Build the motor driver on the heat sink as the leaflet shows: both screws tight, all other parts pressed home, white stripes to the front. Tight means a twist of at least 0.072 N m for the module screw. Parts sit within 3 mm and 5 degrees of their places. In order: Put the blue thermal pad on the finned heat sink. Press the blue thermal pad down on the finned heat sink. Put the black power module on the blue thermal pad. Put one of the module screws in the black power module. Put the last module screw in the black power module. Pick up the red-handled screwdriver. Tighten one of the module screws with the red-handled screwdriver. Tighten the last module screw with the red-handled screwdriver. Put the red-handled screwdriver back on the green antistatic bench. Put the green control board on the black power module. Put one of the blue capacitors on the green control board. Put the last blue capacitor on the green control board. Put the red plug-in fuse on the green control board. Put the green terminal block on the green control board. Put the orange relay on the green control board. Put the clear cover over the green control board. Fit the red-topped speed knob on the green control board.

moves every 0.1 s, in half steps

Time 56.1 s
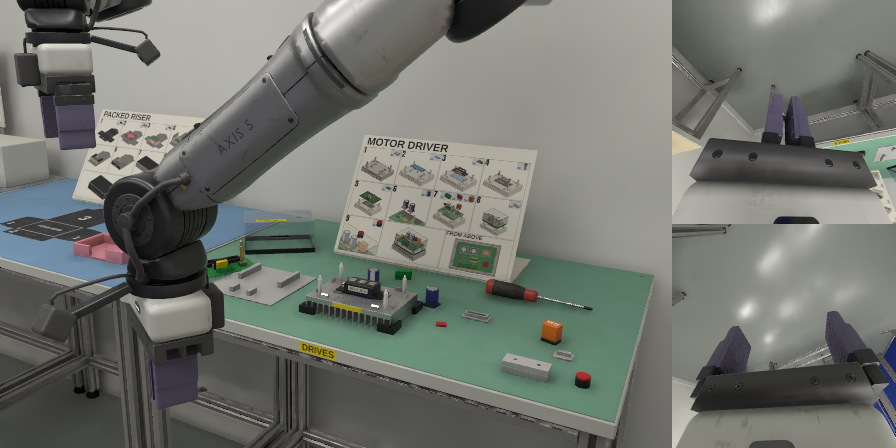C516 R419531448500600500552500415094e410481529 L461582389500600500453500588008e521484368

B498503487
hold
B500501497
B499502493
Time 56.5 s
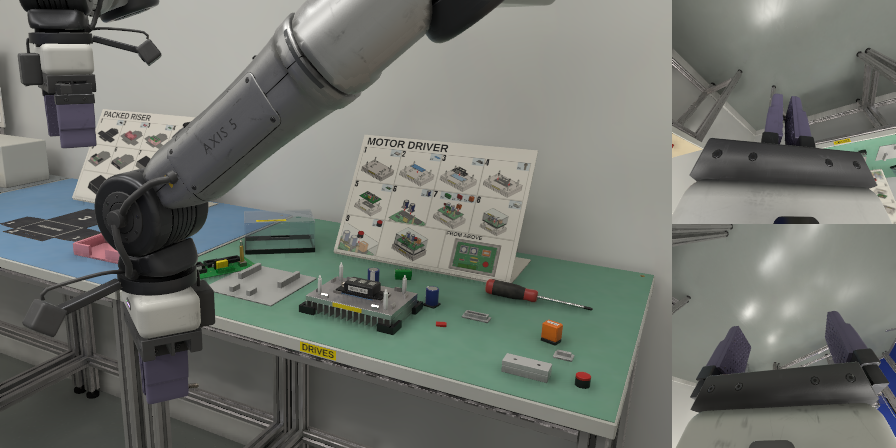C516 R418531451500600500550500414094e411481532 L459582390500600500455500589008e519484368

B498503486
B497505479
B496507472
B495508465
